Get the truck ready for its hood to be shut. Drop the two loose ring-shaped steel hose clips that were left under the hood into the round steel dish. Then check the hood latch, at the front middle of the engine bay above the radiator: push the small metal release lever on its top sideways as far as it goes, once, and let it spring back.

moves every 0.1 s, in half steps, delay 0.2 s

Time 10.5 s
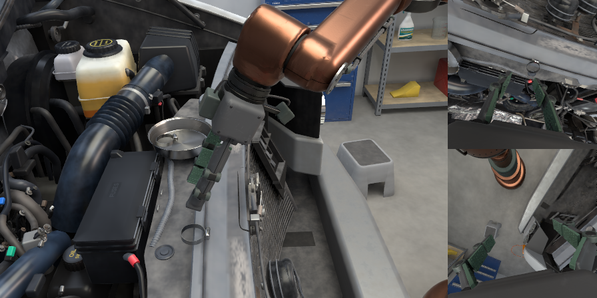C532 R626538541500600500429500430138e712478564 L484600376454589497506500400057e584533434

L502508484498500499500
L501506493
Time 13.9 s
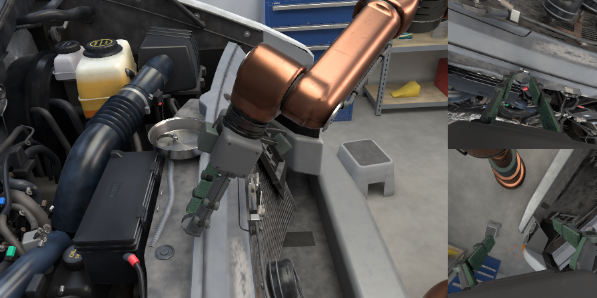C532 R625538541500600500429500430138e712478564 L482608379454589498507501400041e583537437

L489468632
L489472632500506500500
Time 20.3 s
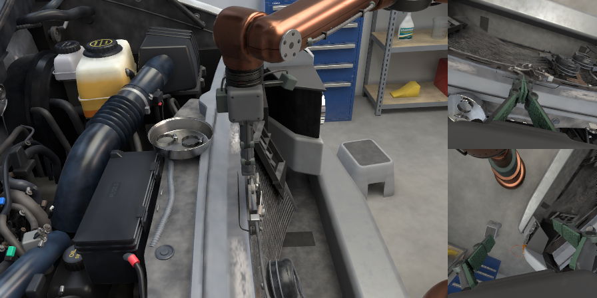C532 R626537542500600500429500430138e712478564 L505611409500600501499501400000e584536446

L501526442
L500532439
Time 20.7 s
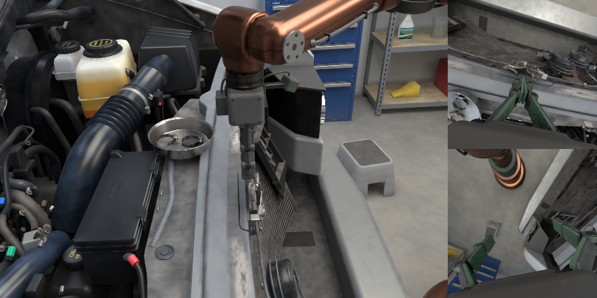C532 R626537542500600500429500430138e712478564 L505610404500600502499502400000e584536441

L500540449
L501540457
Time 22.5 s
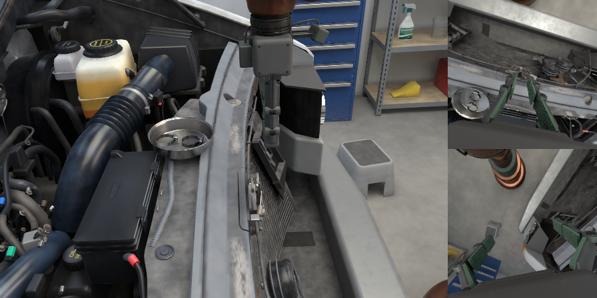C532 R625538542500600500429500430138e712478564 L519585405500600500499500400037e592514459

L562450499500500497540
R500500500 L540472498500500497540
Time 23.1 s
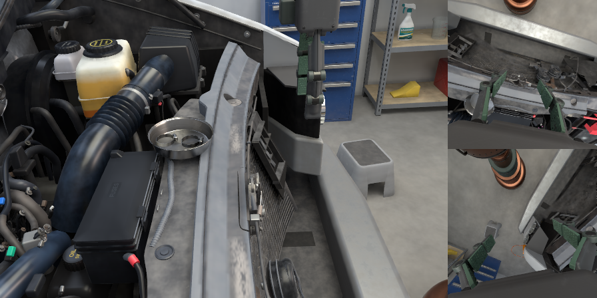C532 R626538542500600500429500430138e712478564 L532573405500600501499501400095e598506466

L503500500498500499534
L502500501
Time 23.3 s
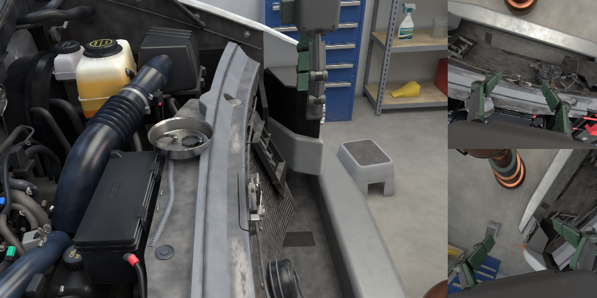C532 R626537541500600500429500430138e712478564 L532573405500600501499501400109e598506466

hold
hold
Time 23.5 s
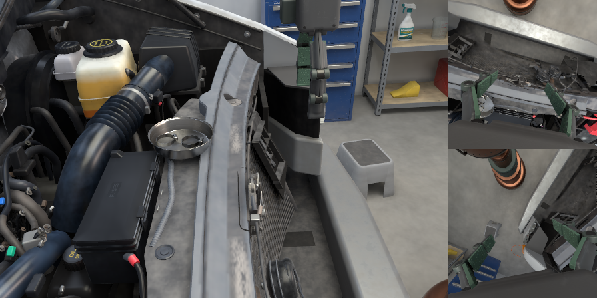C532 R626537542500600500429500430138e712478564 L532573405501600500499500400126e598507466

hold
hold
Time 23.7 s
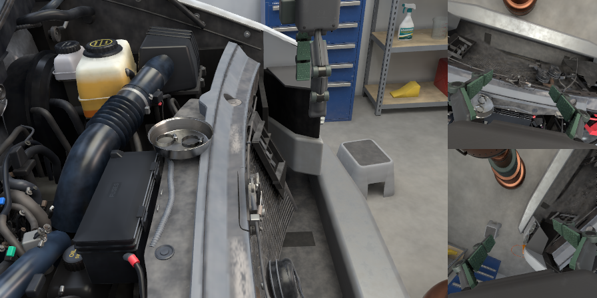C532 R626537541500600500429500430138e712478564 L532573405501600500499500400138e598507466

hold
hold
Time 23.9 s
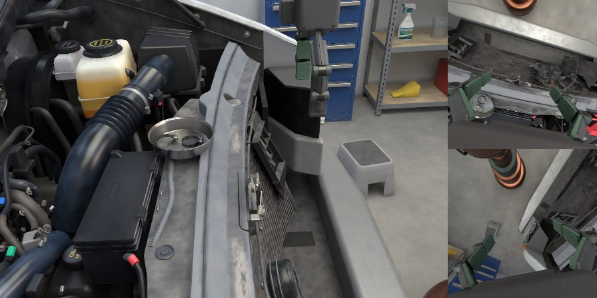C532 R626537541500600500429500430138e712478564 L532573405501600500499500400138e597507466

hold
hold
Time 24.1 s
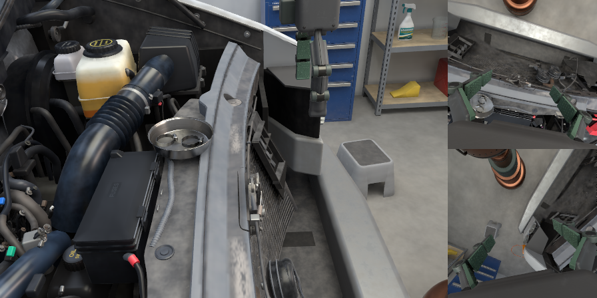C532 R626537541500600500429500430138e712478564 L532573405501600500499500400138e597507466

hold
hold
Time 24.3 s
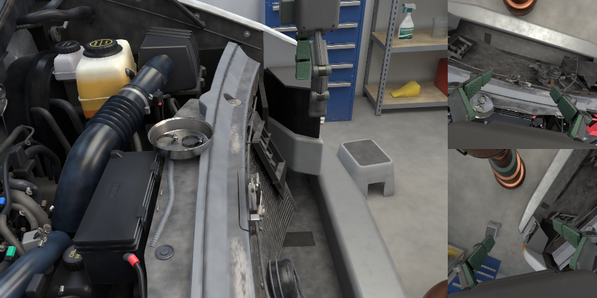C532 R626537541500600500429500430138e712478564 L532573405501600500499500400138e597507466

hold
hold
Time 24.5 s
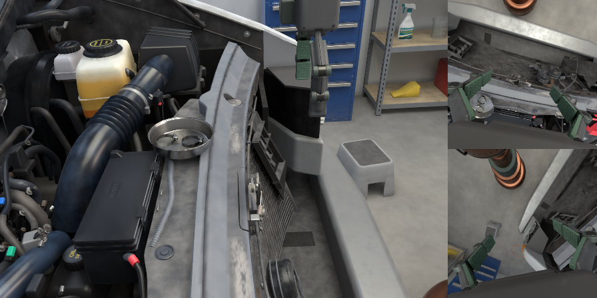C532 R626537541500600500429500430138e712478564 L532573405501600500499500400138e597507466

done
